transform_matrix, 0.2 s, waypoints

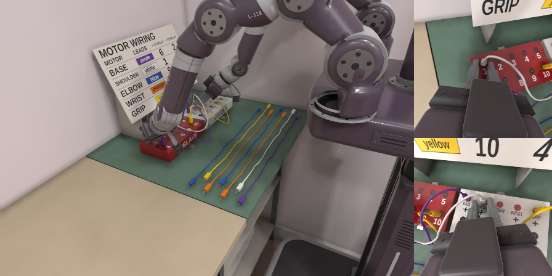R 608 -87 67, 68 24 -69, 34 -94 1, 22. L 609 207 66, 66 -30 -69, -41 -91 0, 21. Base. Camera 17 814 565, 45 -72 -53, -86 -50 -4
right matrix: 0.644 0.341 0.685 0.608 0.240 -0.940 0.242 -0.087 0.726 0.009 -0.688 0.067; gripper: 0.022
left matrix: 0.628 -0.414 0.659 0.609 -0.282 -0.910 -0.303 0.207 0.725 0.005 -0.689 0.066; gripper: 0.021
base: 0.000 0.000 0.000

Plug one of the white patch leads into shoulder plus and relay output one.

right matrix: 0.654 0.383 0.652 0.575 0.314 -0.922 0.226 -0.098 0.688 0.057 -0.724 0.104
left matrix: 0.626 -0.420 0.657 0.579 -0.287 -0.907 -0.307 0.216 0.725 0.004 -0.689 0.103; gripper: 0.022
base: 0.001 0.000 0.001
